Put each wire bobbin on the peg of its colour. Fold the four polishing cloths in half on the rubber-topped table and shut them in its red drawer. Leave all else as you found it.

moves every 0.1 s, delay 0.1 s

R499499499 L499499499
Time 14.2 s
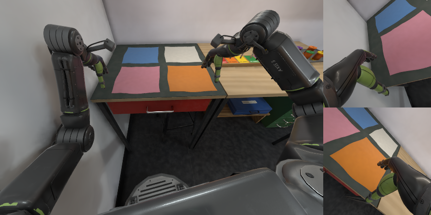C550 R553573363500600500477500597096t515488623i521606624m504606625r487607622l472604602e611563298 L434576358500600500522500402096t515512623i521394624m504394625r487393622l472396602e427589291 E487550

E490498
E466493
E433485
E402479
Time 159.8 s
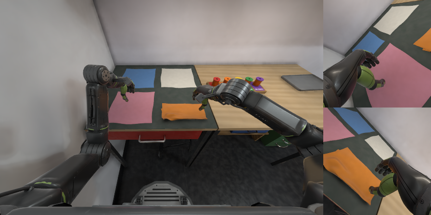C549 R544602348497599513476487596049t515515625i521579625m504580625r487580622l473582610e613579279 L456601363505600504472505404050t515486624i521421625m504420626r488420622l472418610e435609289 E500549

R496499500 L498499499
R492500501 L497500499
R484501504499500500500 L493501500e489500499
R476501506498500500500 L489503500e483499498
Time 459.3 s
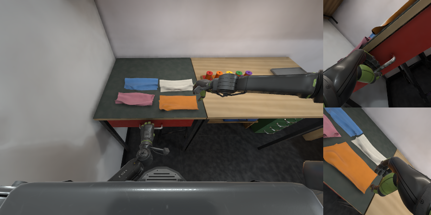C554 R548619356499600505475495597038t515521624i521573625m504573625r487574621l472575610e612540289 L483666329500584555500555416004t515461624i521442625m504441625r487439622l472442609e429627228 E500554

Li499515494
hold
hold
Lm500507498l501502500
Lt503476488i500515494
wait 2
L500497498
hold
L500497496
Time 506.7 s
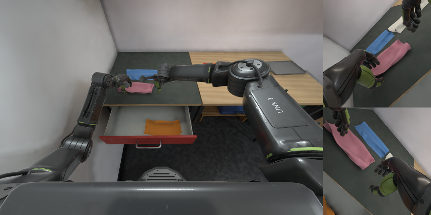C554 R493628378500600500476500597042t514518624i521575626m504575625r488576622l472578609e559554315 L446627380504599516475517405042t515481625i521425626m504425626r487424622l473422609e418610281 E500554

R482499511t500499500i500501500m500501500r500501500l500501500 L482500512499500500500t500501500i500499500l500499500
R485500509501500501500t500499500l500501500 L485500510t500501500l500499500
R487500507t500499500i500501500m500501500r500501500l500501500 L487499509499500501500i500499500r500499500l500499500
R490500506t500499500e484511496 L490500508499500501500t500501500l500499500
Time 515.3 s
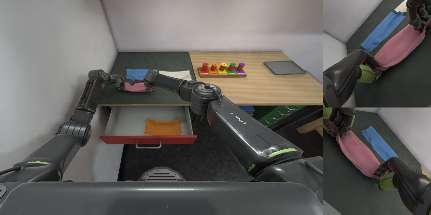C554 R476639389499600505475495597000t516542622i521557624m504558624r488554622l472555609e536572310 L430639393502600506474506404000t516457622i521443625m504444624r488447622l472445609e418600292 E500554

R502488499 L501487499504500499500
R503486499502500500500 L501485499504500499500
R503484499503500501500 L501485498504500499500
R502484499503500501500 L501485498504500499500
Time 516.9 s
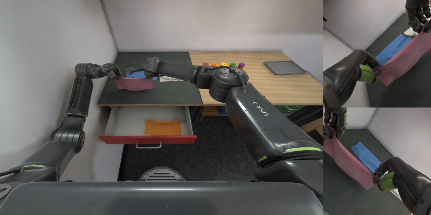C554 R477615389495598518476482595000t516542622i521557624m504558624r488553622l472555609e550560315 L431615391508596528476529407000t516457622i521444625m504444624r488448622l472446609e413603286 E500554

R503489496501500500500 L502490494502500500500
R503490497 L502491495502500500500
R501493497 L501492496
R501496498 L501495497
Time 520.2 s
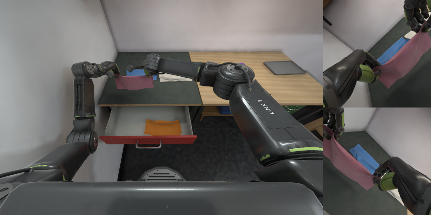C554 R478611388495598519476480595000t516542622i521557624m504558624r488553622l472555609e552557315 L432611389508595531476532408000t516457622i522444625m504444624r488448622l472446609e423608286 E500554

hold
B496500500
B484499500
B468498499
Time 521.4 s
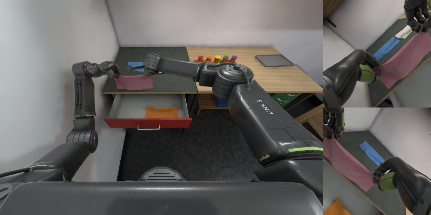C554 R478611390495598520476480595000t516542622i521557624m504558624r488553622l472555609e551558317 L432610391508595531476532408000t515457622i522444625m504444624r488448622l472446609e423608288 E500554

hold
hold
hold
hold
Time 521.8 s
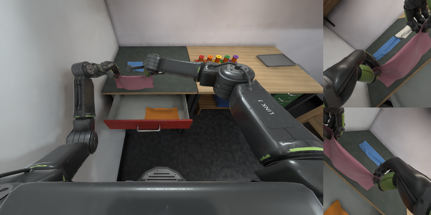C554 R478611388495598519476480595000t516542622i521557624m504558624r488553622l472555609e552557315 L432610389508595531476532408000t515457622i522444625m504444624r488448622l472446609e423608286 E500554

hold
hold
hold
hold
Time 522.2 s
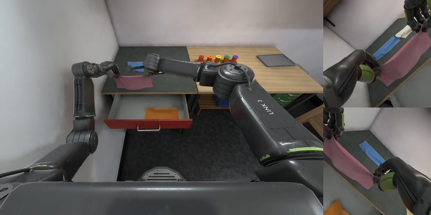C554 R478611388495598519476480595000t516542622i521557624m504558624r488553622l472555609e552557315 L432611389508595531476532408000t515457622i522444625m504444624r488448622l472446609e423608286 E500554

hold
hold
hold
hold
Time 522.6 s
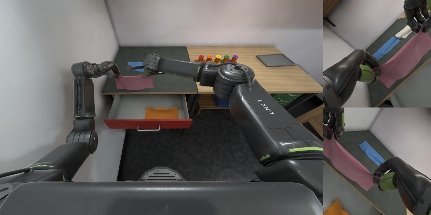C554 R478611388495598519476480595000t516542622i521557624m504558624r488553622l472555609e552557315 L432610389508595531476532408000t515457622i522444625m504444624r488448622l472446609e423608286 E500554

hold
hold
hold
hold
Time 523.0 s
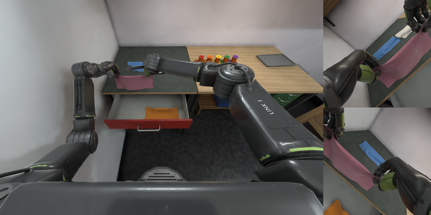C554 R478611388495598519476480595000t516542622i521557624m504558624r488553622l472555609e552557315 L432610389508595531476532408000t515457622i522444625m504444624r488448622l472446609e423608286 E500554

hold
hold
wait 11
R501499497 L501499497
R501500495499500500500 L501499494
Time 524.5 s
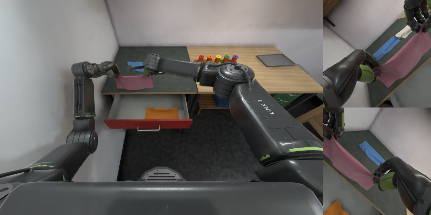C554 R478611388495598519476480595000t516542622i521557624m504558624r488553622l472555609e552557315 L432610389508595531476532408000t515457622i522444625m504444624r488448622l472446609e423608286 E500554

R502501490498500499500 L501501489
R502502484497500499500 L502502485499500500500
R502503481496500500500 L502502481
R502504480496500499500 L502502479
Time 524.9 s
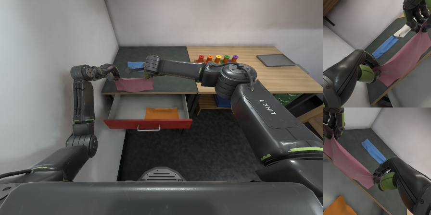C554 R478612383496599516476484596000t516542622i521557624m504558624r488553622l472555609e554557315 L432612384508595530476531408000t515457622i522444625m504444624r488448622l472446609e423610283 E500554

R502505479496500499500 L502505478499500501500
R502506479496500499500 L502506479498500501500
R502508480496500499500 L502508480
R501510480497500499500 L502510480499500500500
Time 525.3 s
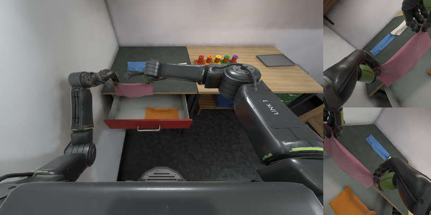C554 R479615374498599510476490596000t516542622i521557624m504558624r488553622l472555609e556557315 L432614375507596529476530408000t515457622i522444625m504444624r488448622l472446609e422614276 E500554

R502512481498500499500 L502512480499500500500
R502513481498500500500 L502513480499500500500
R503514480497500500500 L503513481499500500500
R502514480 L503513481
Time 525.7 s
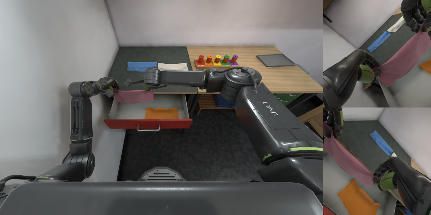C554 R479621366498600506476494597000t516542622i521557624m504558624r488553622l472555609e558560315 L433621367507596527476528407000t515457622i522444625m504444624r488448622l472446609e421619267 E500554

R501513481498500499500 L502513481499500501500
R502513482498500499500 L502513482498500501500
R502514484498500500500 L502513485
R502514486498500500500 L502513487498500500500e505505487
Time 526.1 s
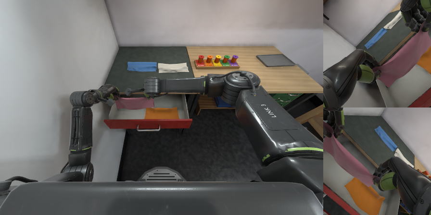C554 R480628358499600503476497597000t516542622i521557624m504558624r488553622l472555609e560563315 L433627359506596526476526407000t515457622i522444625m504444624r488448622l472446609e421622259 E500554

R501513488 L502513488
R501514488 L501513489
R501514488499500499500 L501514489498500501500
R502513488 L501513489
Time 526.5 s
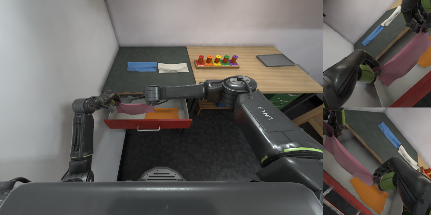C554 R480635353500600501476499597000t516542622i521557624m504558624r488553622l472555609e560567314 L433633354506597524476525406000t515457622i522444625m504444624r488448622l472446609e423624253 E500554

R501513489499500500500 L502513489498500500500
R501512490 L502512491
R501511492 L501511493499500501500
R501510494 L501510495
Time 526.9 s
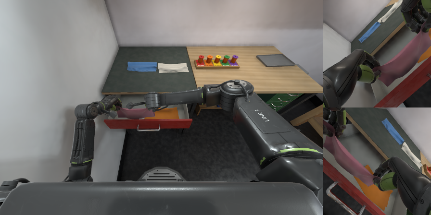C554 R480640349500600500476500597000t516542622i521557624m504558624r488553622l472555609e560570313 L434640350506598521476522405000t515457622i522444625m504444624r488448622l472446609e423625248 E500554

R501509496 L501509497499500500500
R501509497 L501508498499500500500
R501509498 L501508498
R501509498 L501509499499500501500
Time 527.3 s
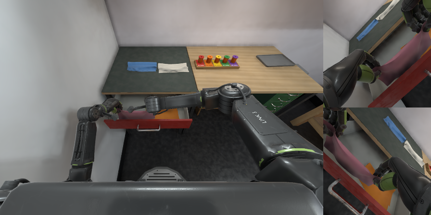C554 R480645347500600500476500597000t516542622i521557624m504558624r488553622l472555609e559573312 L434644349505598520476520405000t515457622i522444625m504444624r488448622l472446609e424625246 E500554

R501509500 L501510501
R501510503 L501510502499500500500
R501511505 L501511503
R501512506 L501511505499500500500
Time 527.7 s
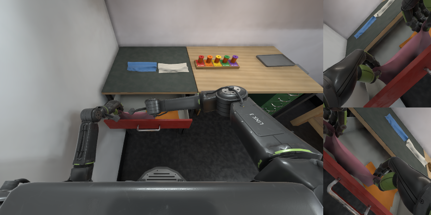C554 R480650348500600500476500597000t516542622i521557624m504558624r488553622l472555609e558575312 L434649350505598518476519405000t515457622i522444625m504444624r488448622l472446609e424626245 E500554

R501513508 L501512508499500501500
R501513510 L500513509498500501500
R501513511 L500513510
R501513512 L500513511499500501500
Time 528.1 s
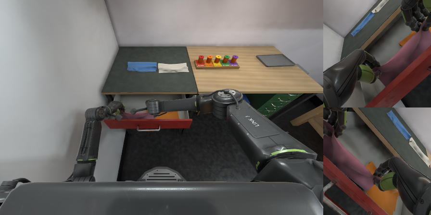C554 R480656352500600500476500597000t516542622i521557624m504558624r488553622l472555609e556578311 L434656354504599515476516404000t515457622i522444625m504444624r488448622l472446609e425625249 E500554

R501512512500500500500 L501511510498500501500
R501510511 L501509510498500501500
R501509510500500500500 L501509510498500501500
R501508511499500500500 L501508510
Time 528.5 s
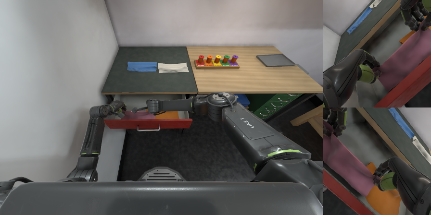C554 R480662358500600499475501597000t515542622i521557624m504558624r488553622l472555609e553581309 L434661358503599512475513404000t515457622i522444625m504444624r488448622l472446609e425625254 E500554

R501508510 L500508510499500500500
R501507510 L500507509498500501500
R501506509500500500500e491508496 L501506508
R501505509e492510495 L501505508499500500500
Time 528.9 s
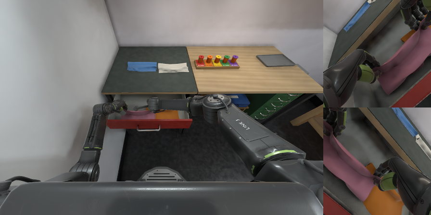C554 R480666363500600498475502597000t515542622i521557624m504558624r488553622l472555609e549583308 L434665363502600510475510404000t515457622i522444625m504444624r488448622l472446609e426623259 E500554

R502506508499500500500e491509495 L501505508
R501505508e490507495 L501505508
R500504507e489506496 L501504507499500501500
R502504506e491507496 L500503506
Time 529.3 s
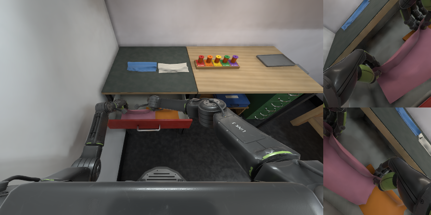C554 R480669367500600496475504597000t515542622i521557624m504558624r488553622l472555609e545586306 L434668367503600508475509404000t515457622i522444625m504444624r488448622l472446609e427622264 E500554

R501502504500500500500e492506496 L500502504
R501501501e494506497 L501501502
hold
hold
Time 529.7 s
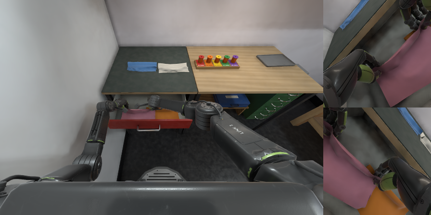C554 R480670368501600496475504597000t515542622i521557624m504558624r488553622l472555609e542589304 L434669369502600508475508404000t515457622i522444625m504444624r488448622l472446609e427621266 E500554

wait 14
R501499499
R501499500 L501499500
R501500501 L500501501499500500500
R501501501 L501502502498500500500
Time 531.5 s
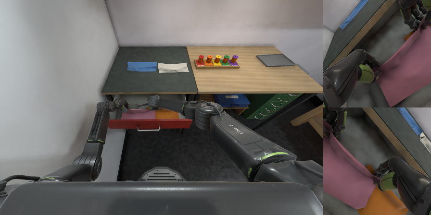C554 R480670369501600496475504597000t515542622i521557624m504558624r488553622l472555609e542589304 L434670369502600508475508404000t515457622i522444625m504444624r488448622l472446609e427621267 E500554

R501501501 L501503503498500501500
R501501502 L501503503498500501500
R501501502 L500503503
R501501501 L500502503499500501500
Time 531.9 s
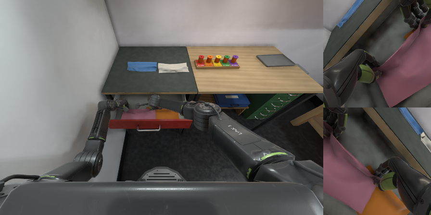C554 R480671370501600496475504597000t515542622i521557624m504558624r488553622l472555609e540589304 L434672370501600504475505403000t515457622i522444625m504444624r488448622l472446609e428620269 E500554

R501500501 L501501501
L501500500499500500500
R501499499
hold
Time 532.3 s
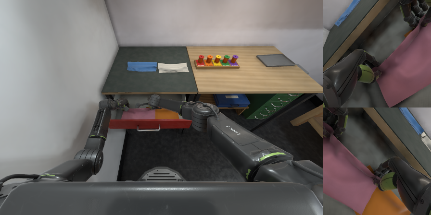C554 R480672371501600496475504597000t515542622i521556624m504558624r488553622l472555609e539589303 L434673371501600503475503403000t515457622i522444625m504444624r488448622l472446609e428619271 E500554

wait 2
Ri500495499
Rt501506498 Lt501495499i499504499r500499500l500498500
Rt501505498i500496499m500498500 Lt500504501i499499500m500497501r500493500l499493500
Rt500502499i500498499m500499500r500502500l500502500 L501500499t500510502i500495500m500495501r500493499l500492500
R501500499t500495501i500502500m500502500r500506500l500506500 Lt500511502i500495500m500494501r500492500l500493500
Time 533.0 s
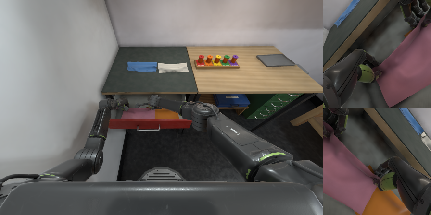C554 R480672371501600496475504597000t516542622i521556625m504558624r488553622l472555609e539589303 L434673371501600503475503403000t515458623i521443625m504444624r488446622l472444609e428619272 E500554

Rt500491502i500505501m500503501r500508500 Ll501495500
Rt500490502m500503501l500506500 Lt500503500
Ll500499500
Ri500503500m500503500r500503500l500504500 Lt500501500i500499500m500499500r500498500l500499500
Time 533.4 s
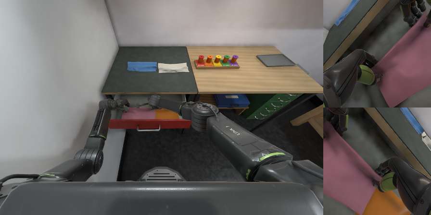C554 R480672371501600496475504597010t515535624i521560625m504560625r488561622l472561609e539589303 L434673371501600503475503403015t515468625i521439625m504438625r488439622l473436609e428619271 E500554

Ri500502500
Rm500502500 Li500499500l500499500
hold
Rt500498500i500502500m500502500r500501500l500502500 Lt500502500i500498500m500498500r500498500l500498500
hold
Ri500501500r500501500
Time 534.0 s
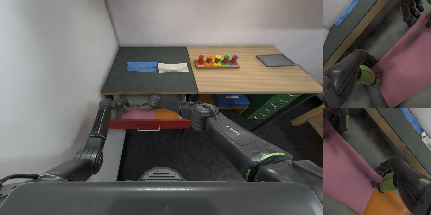C554 R480672371501600496475504597018t515530624i521564625m504563625r488564622l472566609e538589303 L434673371501600503475503403018t515470625i521437625m504436625r488436622l473434609e428619271 E500554

hold
Rt500498500i500501500m500502500r500502500l500501500 Lt500502500i500498500m500499500r500499500l500498500
R501498498 L500497499
R501496498i500502500r500502500l500502500 L500496499m500498500r500498500
R501494499t500499500 L501493499501500500500
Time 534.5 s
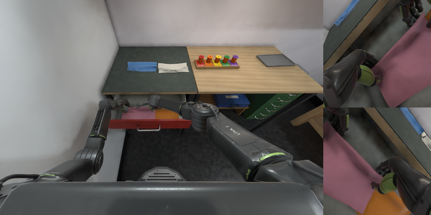C554 R480672371501600496475504597022t515528624i521565625m504565625r488566622l472568609e539589303 L434673371501600503475503403022t515472625i521435625m504435625r488434622l473432609e428619271 E500554

R501492499t500499500m500501500r500501500 L501491499t500501500i500499500l499499500
R501489499 L500488499501500500500
R501488499t500499500i500501500m500501500r500501500 L500487498502500500500t500501500r500499500
R501486498 L501485498502500500500
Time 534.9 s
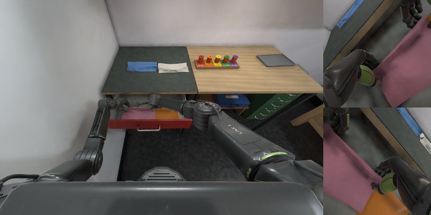C554 R480669371501600496475504597024t515527624i521566625m504567625r487567622l472569609e541588304 L434670371501600504475504403024t515473624i521433625m504433626r488433622l472431609e428619271 E500554

R501485497t500499500l500501500 L501485498502500499500t500501500i500499500m500499500l500499500
R501485497 L501483498503500499500
R501485497501500500500t500499500i500501500m500501500r500501500 L501483497503500499500t500501500
R501483497 L501482497503500499500
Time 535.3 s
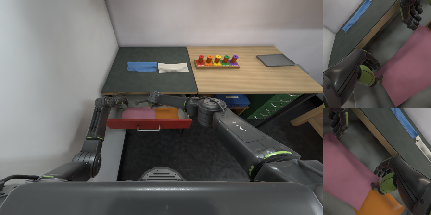C554 R480664370501600497475503597026t515527624i521567625m504567625r487568622l472570609e545585307 L434663371502600508475508404026t515473624i521433625m504433626r488432622l472430609e427620268 E500554

R502482497501500500500t500499500l500501500 L501482498503500499500t500501500m500499500r500499500l500499500
R501479498501500501500 L501479498503500500500
R501478498501500501500t500499500i500501500m500501500r500501500 L501477498503500500500t500501500i500499500r500499500
R500476499502500501500 L501476499503500499500
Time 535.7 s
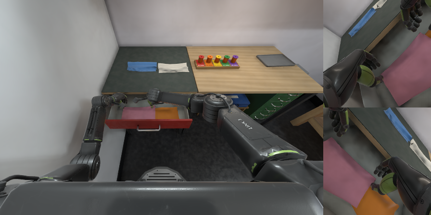C554 R480657369501600498475502597027t515526624i521568626m504568625r487569622l472570609e549582309 L434657370503599512475512404027t515474624i521432625m504432626r488432622l472429609e426621266 E500554

R501475499t500499500m500501500l500501500 L500475499503500499500t500501500i500499500m500499500r500499500l500499500
R501474500501500500500 L500475500503500499500i500499500
R501475501502500500500t500498500i500501500m500502500r500501500l500502500 L501476501503500499500t500502500i500498500m500498500r500498500l500498500
R501476504 L501476504
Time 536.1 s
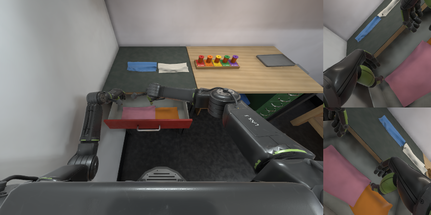C554 R480645370500600501476499597029t515525624i521569626m504569625r487570622l472571609e553577311 L434645370504598517475518405029t515475624i521431625m504431626r488430622l472428609e424620266 E500554

R501477506501500501500t500498500i500502500m500502500r500502500l500502500 L501476507502500500500t501502500i500498500m501498500r500498500l500498500
R501478509 L501477509
R501479509501500500500t500498500i500502500m500502500r500502500l500502500 L501478509501500500500t500502500i500498500m500498500r500498500l500498500
R501479509502500500500 L501479509
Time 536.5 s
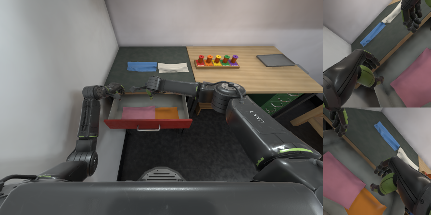C554 R480636373499600503476497597033t514523624i521571626m504571625r487571622l472573609e554572313 L434635373505598520476521405033t515477624i521429625m504429626r488428622l473426609e423618270 E500554

R501482507m500501500 L501481508
R501487505 L501487505501500500500t500501500
R500493502 L500493502
R500496500 L500496500
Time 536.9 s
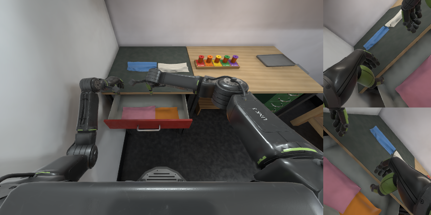C554 R480629376499600504476496597035t514522624i521572626m504573625r487573622l472574609e554568313 L434628377505598521476522405036t515478624i521428625m504428626r488427622l473425609e423615275 E500554

hold
hold
hold
R503498500 L503498501
R505498501t501499500i500501500r500501500l500501500 L505497502t500501500m500499500l500499500
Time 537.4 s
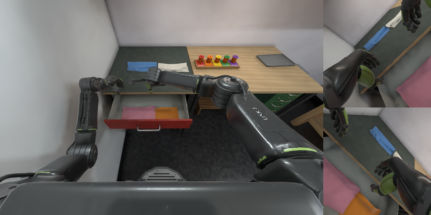C554 R480628377499600504476495597035t514522624i521572626m504573625r487573622l472575609e554567314 L434627377505598521476522405036t515479624i521428625m504428626r488427622l473425609e423615275 E500554

R509496504 L508496504499501500500
R512495506500501500500t500498500i500502500m500501500r500502500l500502500e506502499 L512496507i500499500r500499500l500499500
R515494508500502500500t500499500 L515495509499501500500t500501500
R517495508t500498500m500502500 L517494510498501501500t500501500i500498500m500499500r500498500l500499500
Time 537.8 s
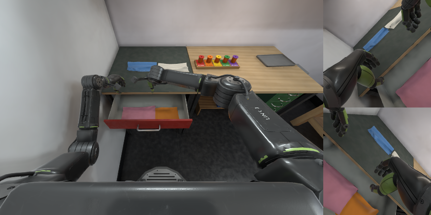C554 R483627379499600505476495597037t515521624i521573626m504573625r487574622l472576609e556567314 L437626380505598520475521405037t515479624i521427625m504427626r488427622l473424609e425614278 E500554

R517493509501501501500t500499500 L517493510498501501500
R516494508t500498500i500501500r500501500l501501500 L516494510498502501500t500502500m500498500l500498500e504490514
R515495507500501500500t500499500m500501500 L516495509l500499500e502490513
R516497507500502500500t500499500i500501500m500501500r500501500l500502500 L515496509499501500500i500499500r500499500l500499500e501490512
